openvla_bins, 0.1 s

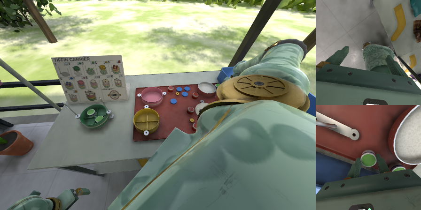R 482 -72 758, 1 63 78, -68 -57 47, 44. L -357 428 445, 0 62 78, 65 -60 47, 110. Base. Head -50 52. Camera 1384, 0 -62 -78

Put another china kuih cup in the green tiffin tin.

128 125 124 128 128 128 90 128 128 128 128 128 128 255 128 128 128 128 128
